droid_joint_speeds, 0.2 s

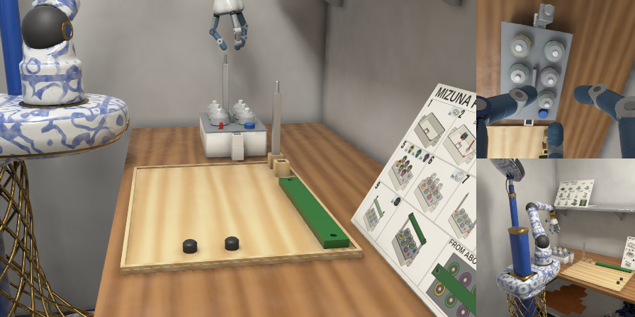R joints -69 41 -64 85 39 68 24, 533 255 295, 16 4 -99, 92 -37 13, 44, tips 0 -30 147, 26 15 147, -26 15 147. Torso joints 586. Base. Camera 315 -1283 394, 14 95 -28, 99 -15 0

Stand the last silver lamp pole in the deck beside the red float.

[0.16, -0.03, -0.20, 0.16, 0.03, 0.03, 0.29, 0.69, 0.000, 0.000, 0.000, 0.000, 0.000, 0.000, 0.000, 0.000, 0.000, -0.001, 0.000, 0.000, 0.00]
